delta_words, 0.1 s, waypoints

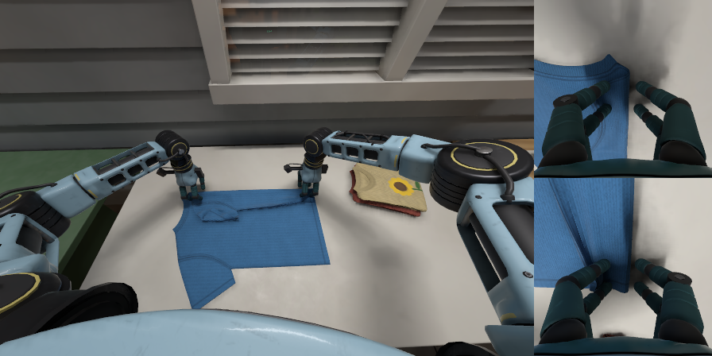R 147 558 380, 0 100 -6, -3 6 100, 31, tips 19 -24 131, 19 24 131, -19 24 131, -19 -24 131. L -262 557 365, 0 100 -5, -4 5 100, 33, tips 18 24 131, 19 -24 131, -19 -25 131, -19 24 131. Base. Head 8 52. Camera 578, 0 79 61, 100 0 0

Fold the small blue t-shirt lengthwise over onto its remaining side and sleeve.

R down 4 tipaway 0t500500500i500500500m500500500r500500500 L down 3 tipaway 0 open 1t500501500i500500500m500500500r500501500 B500500500
